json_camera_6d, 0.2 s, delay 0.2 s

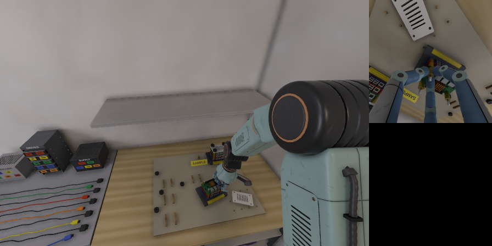R 182 295 697, -3 76 65, -91 24 -33, 8, tips 0 -12 146, 10 6 146, -11 6 146. Base. Camera 734, 0 -83 -56
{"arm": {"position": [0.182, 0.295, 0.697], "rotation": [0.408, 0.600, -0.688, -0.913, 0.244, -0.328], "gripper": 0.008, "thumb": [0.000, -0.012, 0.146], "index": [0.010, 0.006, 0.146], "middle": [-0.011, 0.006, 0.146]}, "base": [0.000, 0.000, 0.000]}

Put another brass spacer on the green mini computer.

{"arm": {"position": [0.182, 0.295, 0.697], "rotation": [0.408, 0.601, -0.688, -0.913, 0.244, -0.328], "gripper": 0.007, "thumb": [0.000, -0.013, 0.146], "index": [0.011, 0.006, 0.146], "middle": [-0.012, 0.006, 0.146]}, "base": [0.000, 0.000, 0.000]}
